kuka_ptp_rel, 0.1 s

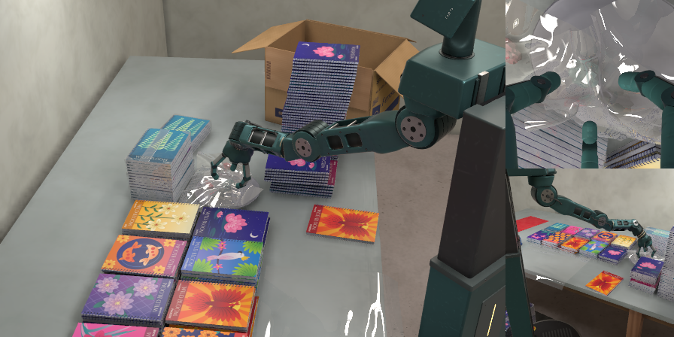R joints -10 55 26 -43 -51 -92, 737 70 61, 31 11 -94, -60 80 -10, 69, tips 0 -43 153, 37 21 153, -37 22 153. Torso joints 661. Camera -687 1075 1215, 66 -51 -54, -62 -79 -1

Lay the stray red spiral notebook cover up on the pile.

PTP_REL {A1 0.00, A2 -0.40, A3 1.40, A4 0.56, A5 -0.75, A6 -0.89}
SET_torso({t1 8.4})
